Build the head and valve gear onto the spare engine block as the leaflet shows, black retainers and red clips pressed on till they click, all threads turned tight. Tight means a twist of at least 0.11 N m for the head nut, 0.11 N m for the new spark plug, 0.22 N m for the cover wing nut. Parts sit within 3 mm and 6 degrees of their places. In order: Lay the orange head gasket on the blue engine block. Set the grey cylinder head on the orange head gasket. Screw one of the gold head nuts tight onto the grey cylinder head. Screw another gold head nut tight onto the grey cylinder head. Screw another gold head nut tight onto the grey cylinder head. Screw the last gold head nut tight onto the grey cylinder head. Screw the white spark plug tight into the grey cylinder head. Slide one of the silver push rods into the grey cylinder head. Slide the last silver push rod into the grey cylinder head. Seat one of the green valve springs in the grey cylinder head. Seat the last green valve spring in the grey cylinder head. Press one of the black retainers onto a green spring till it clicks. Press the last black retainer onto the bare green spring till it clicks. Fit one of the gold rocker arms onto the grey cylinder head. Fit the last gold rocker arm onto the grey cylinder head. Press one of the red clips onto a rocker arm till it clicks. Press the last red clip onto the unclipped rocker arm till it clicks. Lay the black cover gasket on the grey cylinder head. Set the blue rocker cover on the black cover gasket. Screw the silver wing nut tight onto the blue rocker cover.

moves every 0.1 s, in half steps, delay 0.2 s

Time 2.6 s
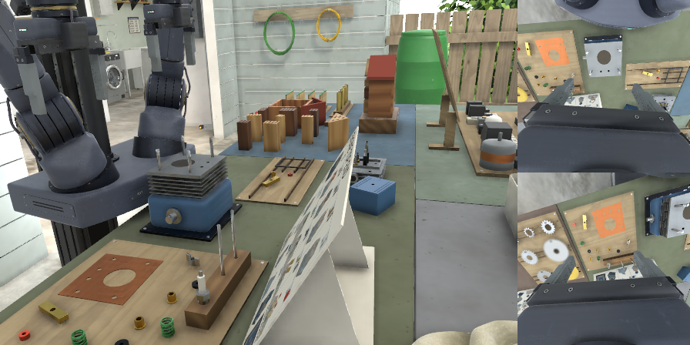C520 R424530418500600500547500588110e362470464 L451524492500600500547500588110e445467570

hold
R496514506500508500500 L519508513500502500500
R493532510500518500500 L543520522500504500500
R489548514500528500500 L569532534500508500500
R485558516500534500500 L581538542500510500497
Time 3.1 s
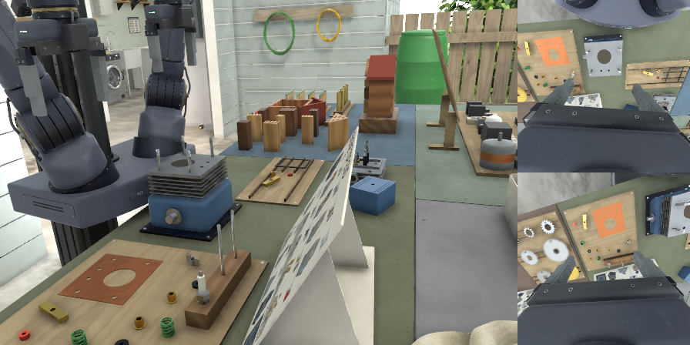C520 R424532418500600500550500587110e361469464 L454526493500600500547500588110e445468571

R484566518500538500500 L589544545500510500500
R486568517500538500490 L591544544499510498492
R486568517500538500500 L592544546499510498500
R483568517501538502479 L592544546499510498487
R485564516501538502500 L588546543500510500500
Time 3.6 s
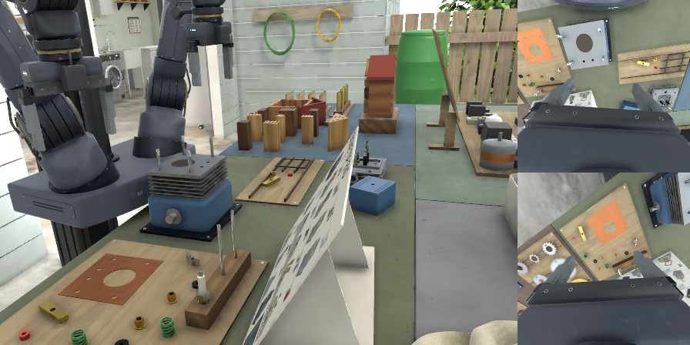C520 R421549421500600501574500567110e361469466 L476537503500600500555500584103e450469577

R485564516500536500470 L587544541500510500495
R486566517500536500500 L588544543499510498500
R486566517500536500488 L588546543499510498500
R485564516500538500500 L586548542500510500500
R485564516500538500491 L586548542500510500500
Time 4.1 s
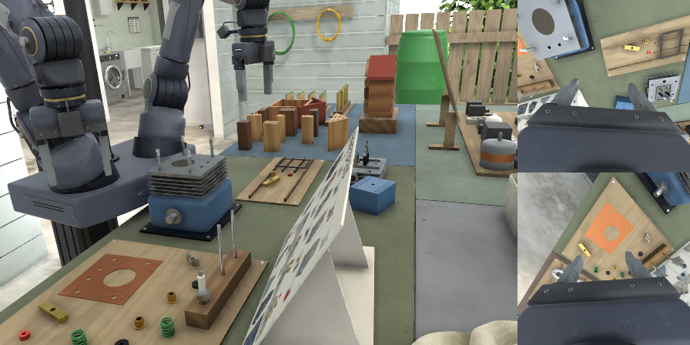C520 R418567425499600502593500538073e363470463 L500549515500600500562500578092e457471576

R485566516500536500500 L586550542499510498500
R485568516500536500500 L580550540499510498497
R487566515500536500500 L560544530499508498497
R486568517502538499500 L543538522499506498500
R487566515502538499500 L521522512499502498497
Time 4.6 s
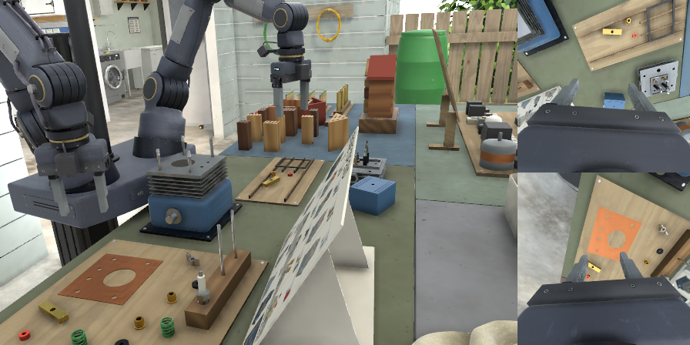C520 R414585429499600502600501505060e367471455 L522562525499600500569501572092e467476573

R487562515500536500500
R490552511500530500500
R493538508499522498500 L498498501
R497524503499512498500
R499512503
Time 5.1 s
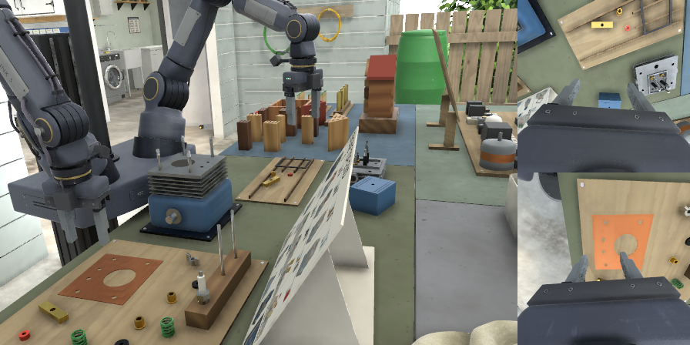C520 R412601432500600503597500475060e374475445 L526566527500600499570500571089e469477573

R498504501
R498502501
hold
hold
hold
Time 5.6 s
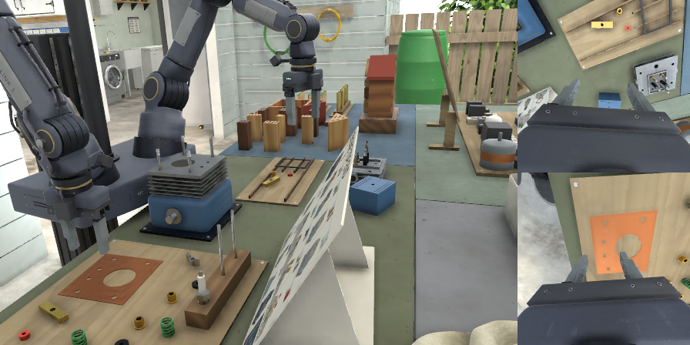C520 R411603432501600503596500472060e376476444 L526566527500600499570500571089e469477573

hold
hold
R497498503 L498498501
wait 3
R500514500
R499532498
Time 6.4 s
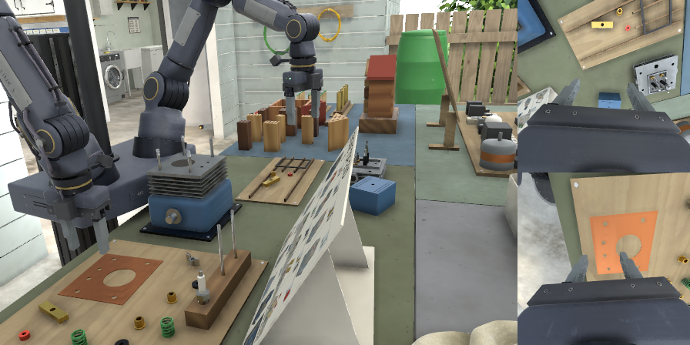C520 R411603432501600503596500472060e375476444 L526566527500600499570500571089e469477573

R499544498 L498498501
R499546498e533530458
R500540500e532526463
R498532501e529522473
R498520501e522514485
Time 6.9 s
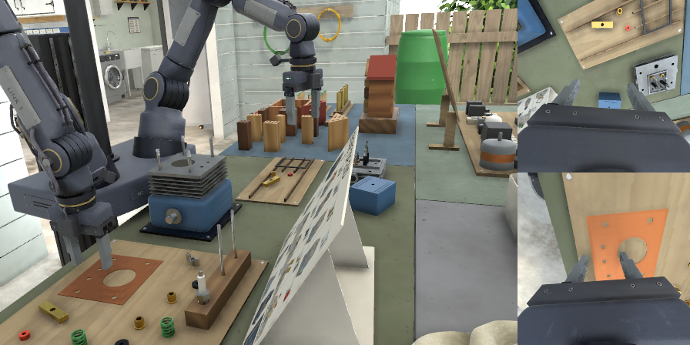C520 R411614431501600503596500472060e383482435 L526566527500600499570500571089e469477573

R498512501e514508491
Re507504497
hold
hold
R499500503
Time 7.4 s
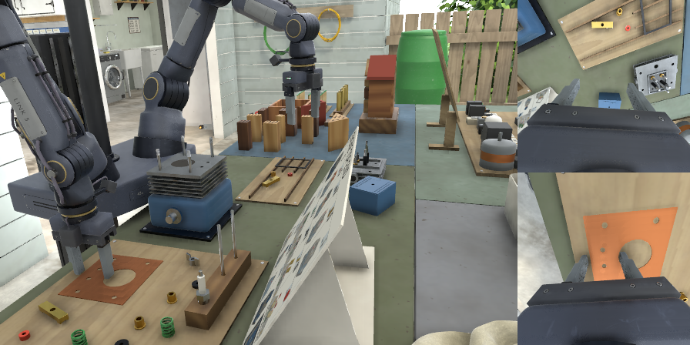C520 R411617431501600503596500472059e386484433 L526566527500600499570500571089e469477573

R499500503500500500497
hold
R499500503500500500497
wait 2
R498500501500500500497
hold
R498500501500500500497
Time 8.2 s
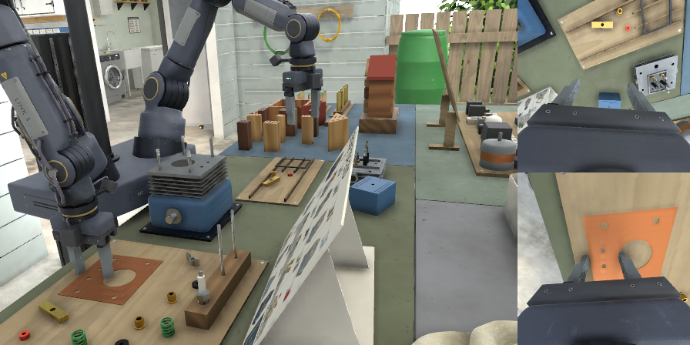C520 R411617431501600502596500472054e387484433 L526566527500600499570500571089e469477573

hold
R498500501500500500497
R498500501500500500497
R499500503500500500497
R499500503500500500497
R498500501500500500497
R498500501500500500497
R498496501500500500497
R498482501501498502497
R499466503500496500497
R499460503500486500497
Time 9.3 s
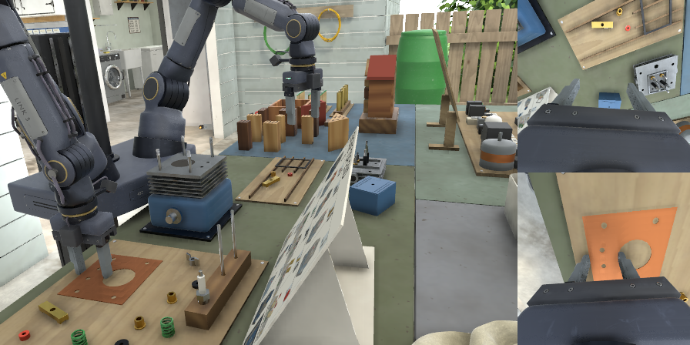C520 R411616432500600503596500472053e385483434 L526566527500600499570500571089e469477573

R499460503500476500497
R501460502500470500500
R502456504500466500500
R503454505500466500500
R505454506500464500500
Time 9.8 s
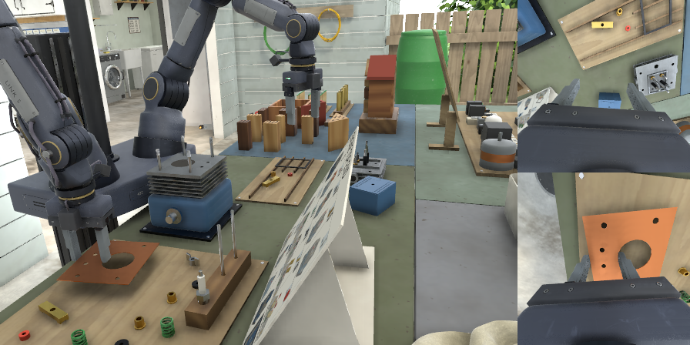C520 R411606432500600503599501490053e376477441 L526566527500600499570500571089e469477573

R505454506500464500500
R506454508500464500500
R507456510502466499500
R508456512502464499500
R508456512500464500500
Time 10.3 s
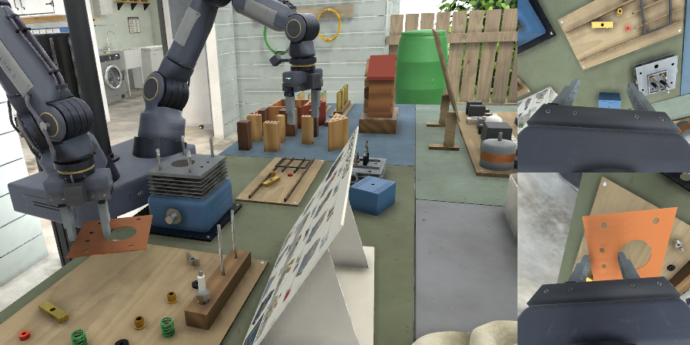C520 R413594433499600502597501522053e370473451 L526566527500600499570500571089e469477573

R510456513500464500497
R512456516500464500497
R513460518500466500500
R514460520500464500500
R516460519500464500500
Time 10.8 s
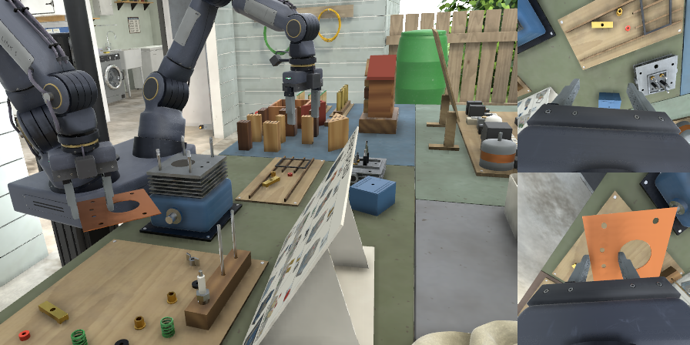C520 R416583437498600502585501552053e365470460 L526566527500600499570500571089e469477573

R516462521502466499500
R519464522502464499500
R518468525500464500500
R521466526500464500500
R521468526500464500500
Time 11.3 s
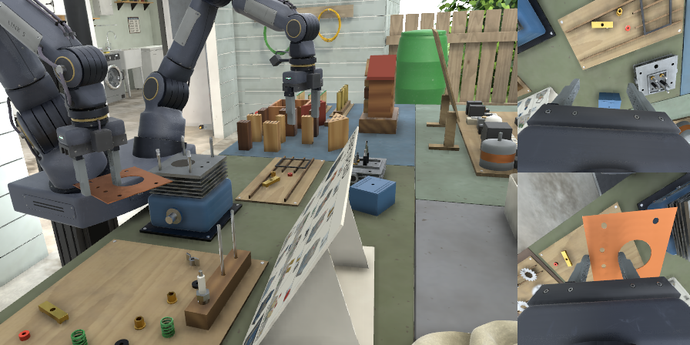C520 R420573442497600502564500577053e362469464 L526566527500600499570500571089e469477573

R522470527500466500500
R524472528499466498500
R524474528502466499500
R523476531502464499500
R525478530500464500500
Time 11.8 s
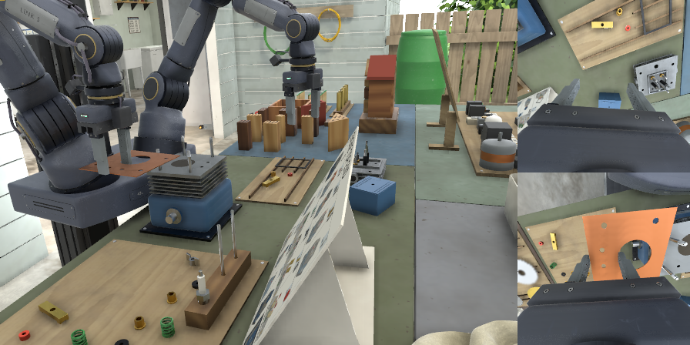C520 R427566449497600500537501593053e361470464 L526566527500600499570500571089e469477573

R525480530500464500500
R526480532500464500500
R526482532500466500500
R527484534500466500500
R529486533502464499500
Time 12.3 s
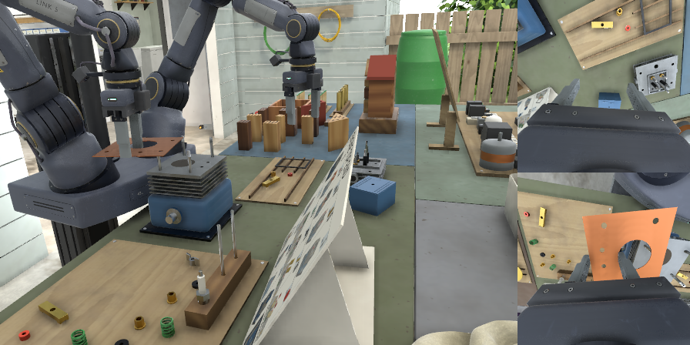C520 R433560457497600499505501600053e364470460 L526566527500600499570500571089e469477573

R529486535502464499500
R527486534500464500500
R527488534500464500500
R529490535502464499500
R529492535502466499500e538508472
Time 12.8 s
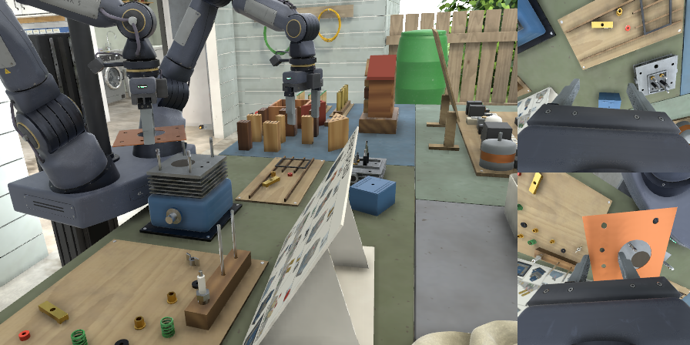C520 R441557466497600499472500596053e371471455 L526566527500600499570500571089e469477573

R528494536499466498500
R527496534499464498500
R528496536500464500500
R529496535500464500500
R529498535502466499500
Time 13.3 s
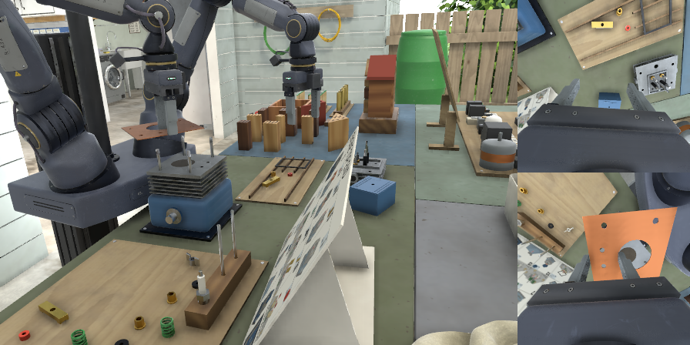C520 R449555475498600498443501582053e381473449 L526566527500600499570500571089e469477573

R529500535502464499500
R528502536500464500500
R528502536500464500500
R529504535500464500500
R529508533499466498500
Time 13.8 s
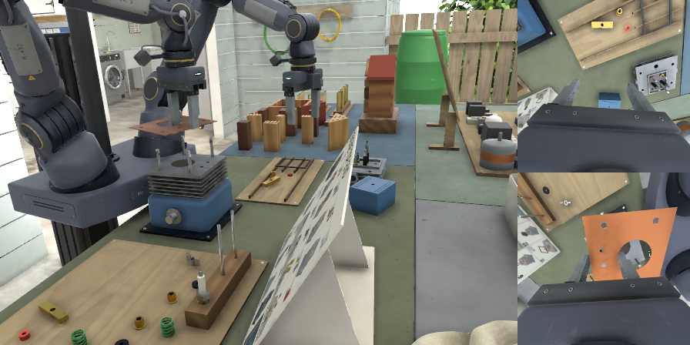C520 R457556484498600498420500560053e394476446 L526566527500600499570500571089e469477573

R525514530499468498500
R518518525502472499500
R511526515502482499500
R503530507500492500500
R498522501
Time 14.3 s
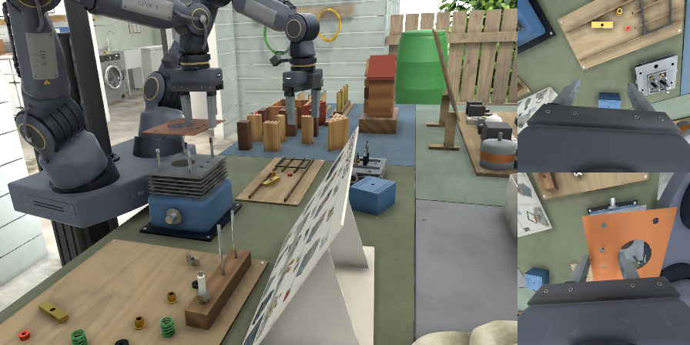C520 R464559491499600498406500535053e406480445 L526566527500600499570500571089e469477573

hold
hold
hold
hold
hold
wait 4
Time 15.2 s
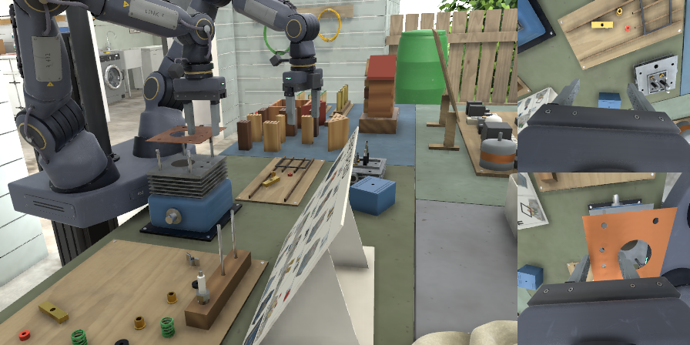C520 R464563492499600497406500533053e407481445 L526566527500600499570500571089e469477573

R493506490
R490512483e493506485
R490520487
R494524496501498502500
R498528501
R499532498500500500500
R497542499
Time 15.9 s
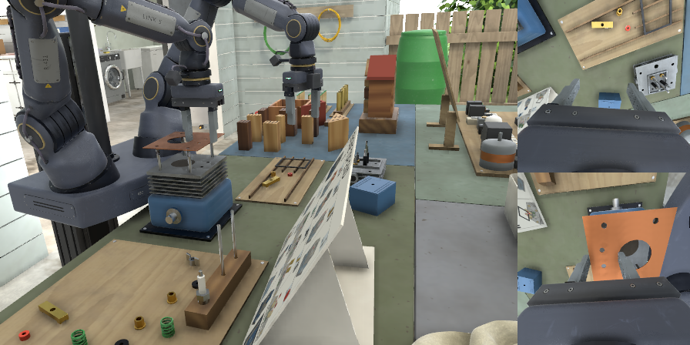C520 R463568489499600498405499532053e408483443 L526566527500600499570500571089e469477573

R496550502
R498544501
R498534501
R498516501
hold
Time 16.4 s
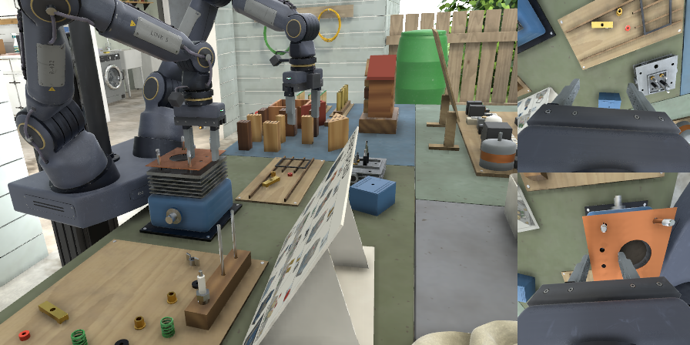C520 R463579489499600498405500533053e413486442 L526566527500600499570500571089e469477573

hold
R498498501500500500511
hold
hold
hold
hold
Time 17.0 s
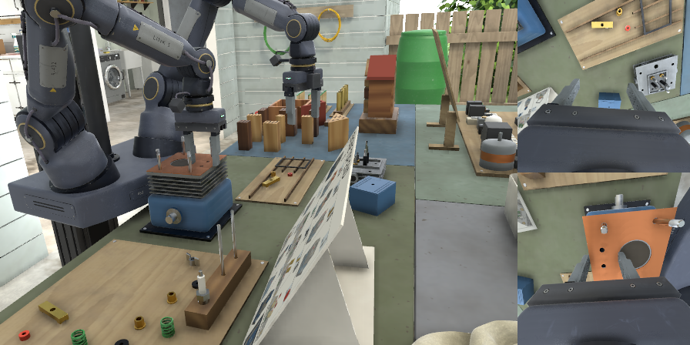C520 R463581489499600498405500533062e413486442 L526566527500600499570500571089e469477573

hold
R498496501 L502500504
R498478501 L517504514500496500500
R498458501 L539510528500490500500
R498442501 L564518543502484499500
R497436495500502500500 L580524553502480499500
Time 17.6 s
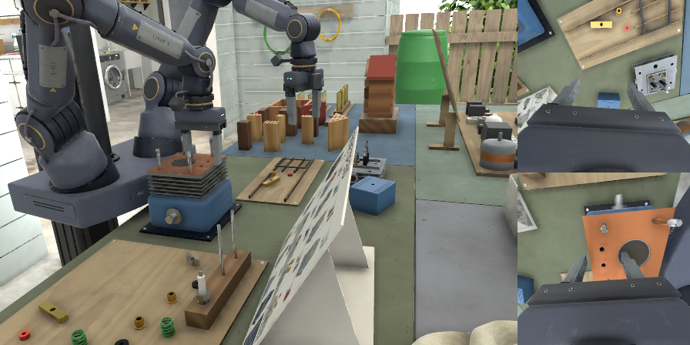C520 R463578489499600498405500532064e411484442 L529567529500600499569500572089e471478572

R494438472500512500500 L589528560500478500500
R488448446500522500500 L589528560500478500500
R483466420502530499500 L589530560500478500500
R481486403502534499490 L586530557499480498500
R480502395500534500500e444496488 L584534558501478497500
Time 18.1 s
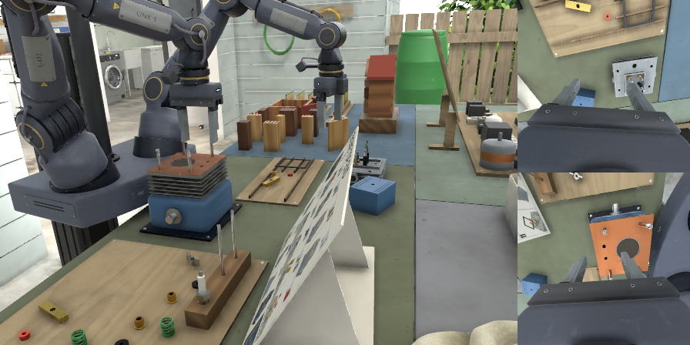C520 R461563482499600498409500542064e397479442 L551574543499600500555500584089e484489571

R480508395500534500479 L580536553501480497500
R478512396500534500500 L561538542500484500500
R478516396500536500472 L542534529500488500500
R479520397500534500500 L520522515499492498500
R481524397499534498493 L506510504
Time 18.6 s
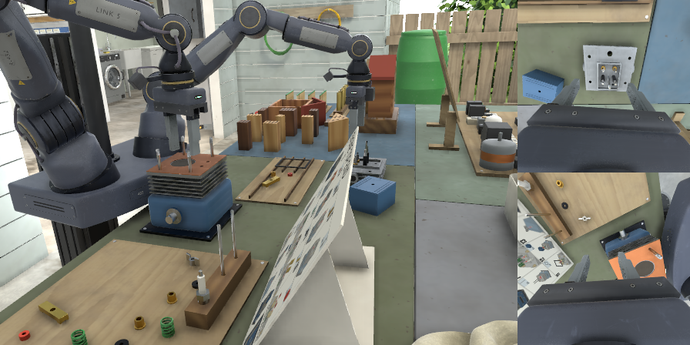C520 R457564454499600499427500568039e384478441 L570583556499600500540500592089e497505571

R480528399499534498500 L498502501
R479532397499536498500 L497502499
R481538403500534500500
R483544411500532500500 L498500501
R488546435499528498500
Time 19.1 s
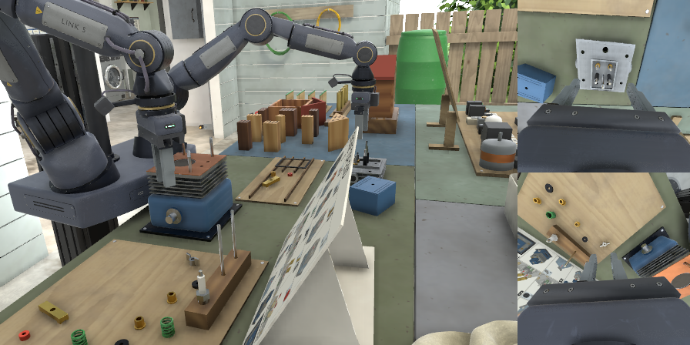C520 R452572427500600500452500588025e382480437 L572586557500600500537500593089e498506572

R490540460497520499500e508520474
R494524483497510499500
hold
hold
R499498503500500500500
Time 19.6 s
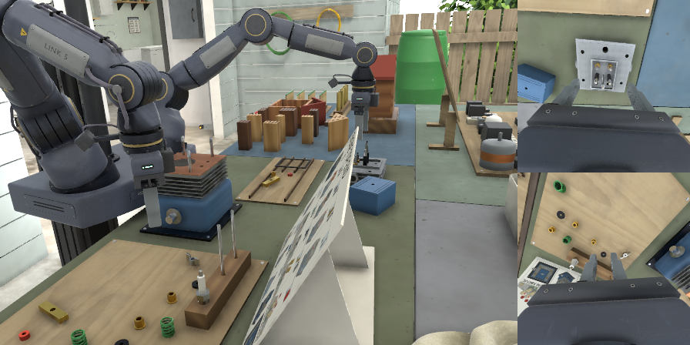C520 R450581415500600500469500595025e384484432 L572586557500600500537500593089e498506572

L497502499
L497516499
L498532501
L499542503
L500542500
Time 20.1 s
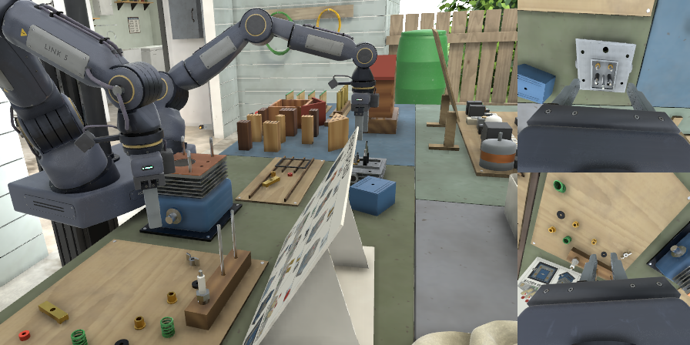C520 R450581415500600500469500595025e384484432 L572589557500600500537500593089e498507571

L497542499
L498542501
L498542501
L498542501
L498538501
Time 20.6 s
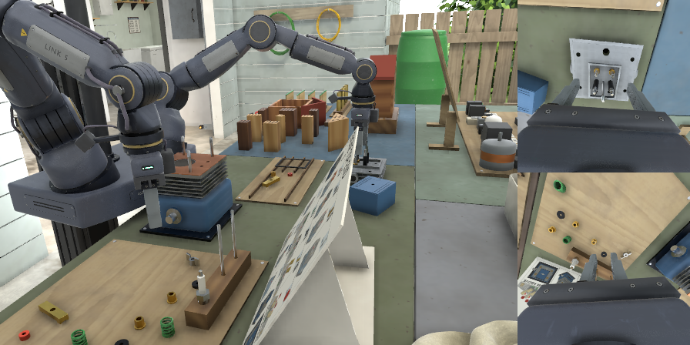C520 R450581415500600500469500595025e384484432 L572600557500600500537500593089e501512571

L496534502
L498522501
L498510501
hold
hold
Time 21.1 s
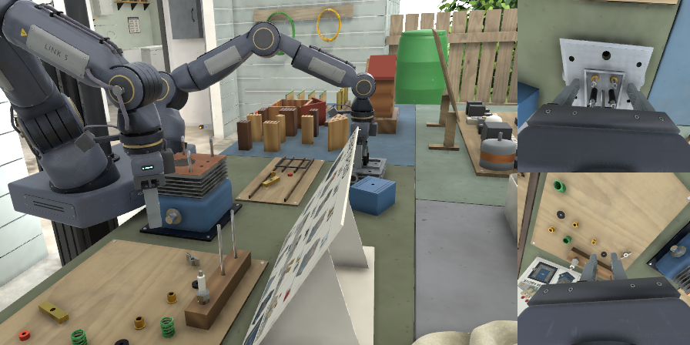C520 R450581415500600500469500595025e384484432 L572609557500600500537500593089e503516571

L498498501502500499460
L498498501502500499460
L498498501500500500460
hold
L498498501500500500460
L498498501500500500490
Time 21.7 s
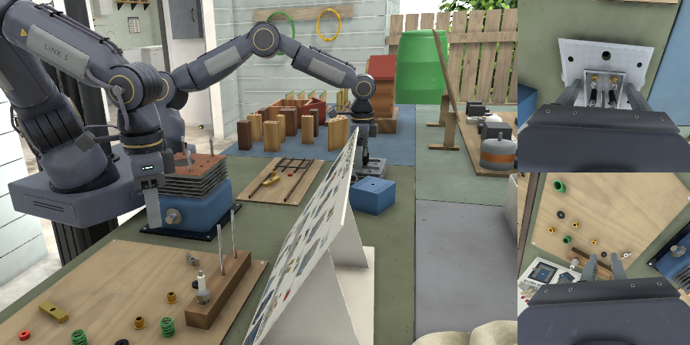C520 R450581415500600500469500595025e384484432 L572609557500600500537500593072e503516571

L498498501500500500490
L498498501500500500490
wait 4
L498478501
L495456498
L479430488
L452418474
L430410462
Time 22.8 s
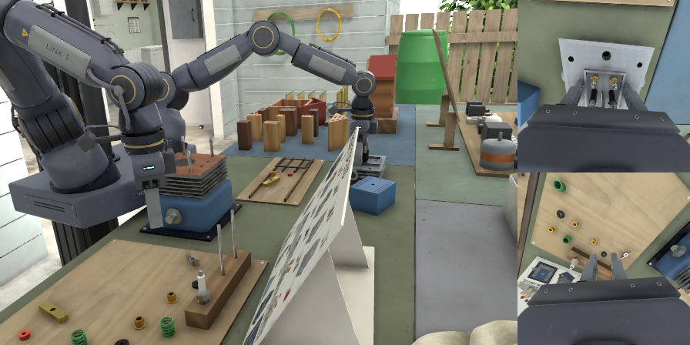C520 R451581415500600500469500595025e384484432 L571603557499600500537500593072e500511571

R496500500 L420416456500498500500
L415424455
L413432454
L412436453
L411438451
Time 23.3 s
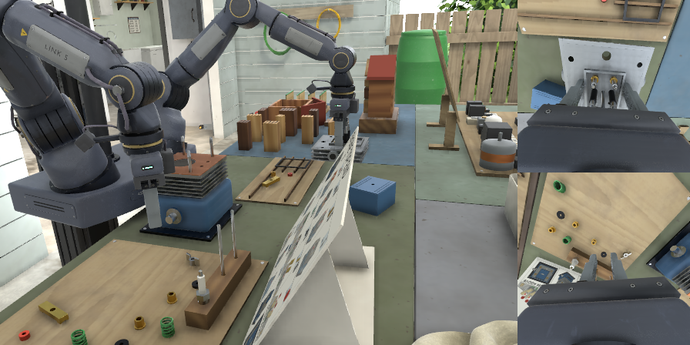C520 R450581415500600500469500595025e383484432 L551585546500600501536499593072e485490570

L411438451
L409440452500498500500
L408442450
L409444452
L409444452
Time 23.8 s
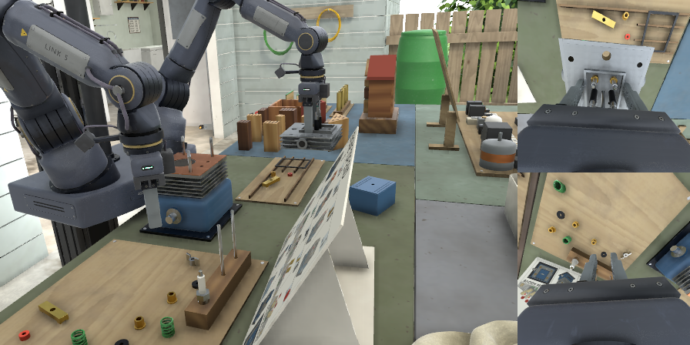C520 R450581415500600500469500595025e384484432 L528572533500600501535499594072e469477571

L409446452
L409448452498498501500
L408448450
L407448451
L409450452
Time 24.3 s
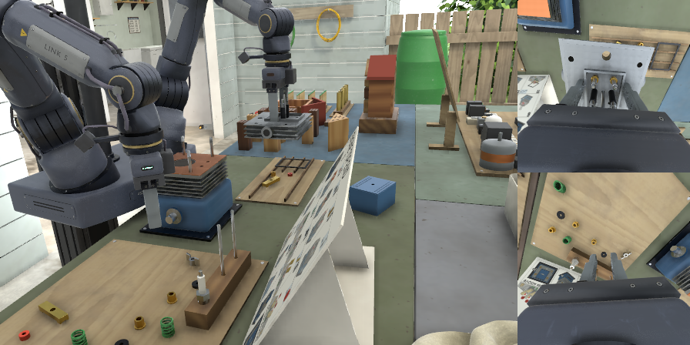C520 R450581415500600500469500595025e384484432 L505560520500600500534500594072e457471574

L407452451500500500500
L407454451
L406458449
L407460451
L404464450
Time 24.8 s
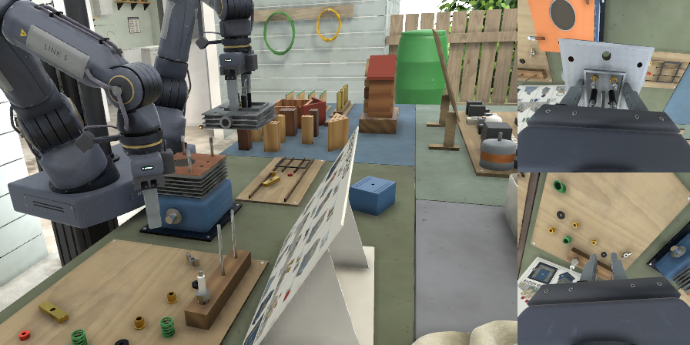C520 R450581415500600500469500595025e384484432 L481550506500600501534499594072e450469575

L401472449500498500500
L409490452
L418506456
L451526474
L479534492
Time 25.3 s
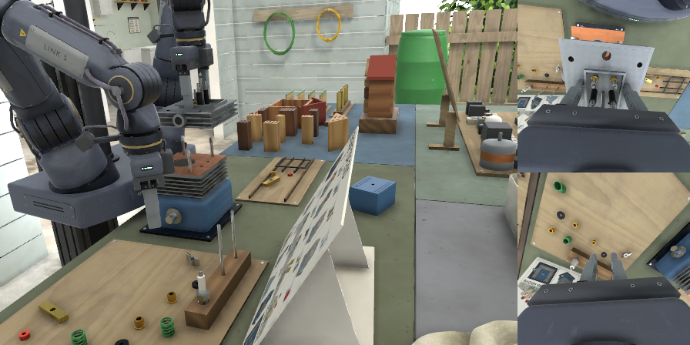C520 R450581415500600500469500595025e384484432 L457547493501600501533499594072e446468568

L499522503
hold
hold
hold
hold
hold
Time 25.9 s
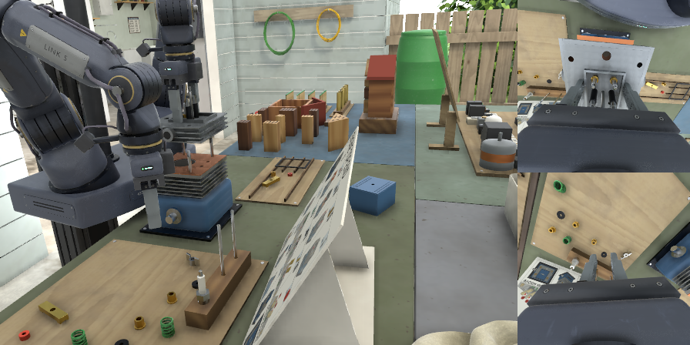C520 R450581415500600500469500595025e384484432 L455553492500600501533499594072e446468565

L500492504
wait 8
L491500504
L484510508
L484518508
L494518505
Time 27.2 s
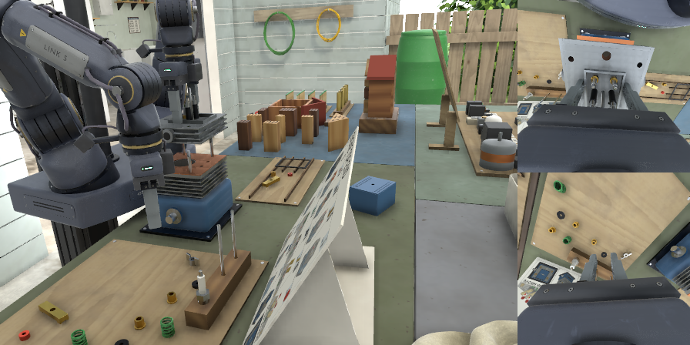C520 R450581415500600500469500595025e384484432 L454555492500600501533499594072e446468565

L499520503
L499524503
L497534503
L499540503
L500536504
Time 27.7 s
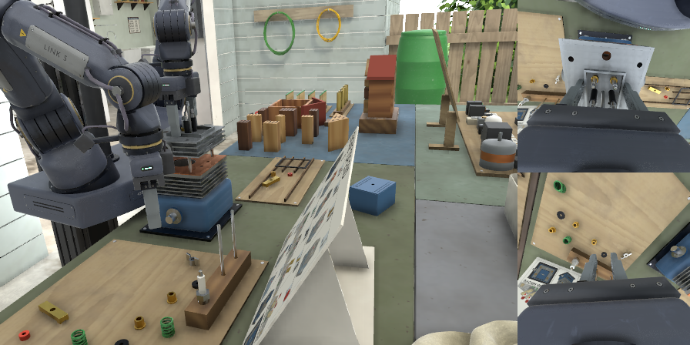C520 R450581415500600500469500595025e384484432 L453563492500600500533499594072e446469562

L500524504
L497506503
L499496503
hold
hold
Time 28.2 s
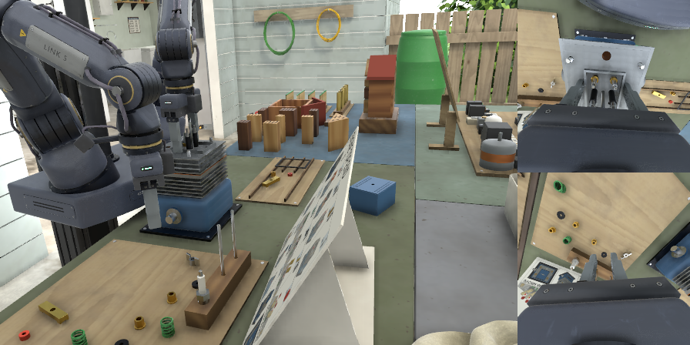C520 R450581415500600500469500595025e384484432 L453571493500600501533499594072e447469558

L499498503498500501514
hold
hold
hold
hold
L499496503500500500500
